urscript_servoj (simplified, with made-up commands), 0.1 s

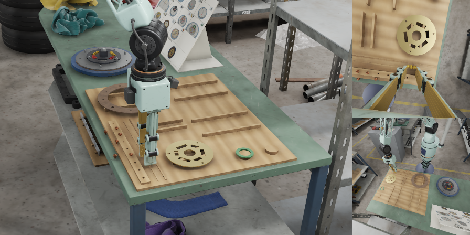R joints -9 43 107 0 29 -30, 775 116 48, 1 0 -100, 64 -77 1, 33. Torso joints 164. Base. Camera 1235 -1117 919, -26 83 -50, 95 32 4
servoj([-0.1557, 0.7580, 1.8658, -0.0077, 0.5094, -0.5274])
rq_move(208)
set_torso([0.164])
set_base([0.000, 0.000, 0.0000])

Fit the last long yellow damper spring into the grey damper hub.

servoj([-0.1683, 0.7190, 1.8661, -0.0100, 0.5519, -0.5305])
rq_move(255)
set_base([0.000, 0.000, 0.0001])
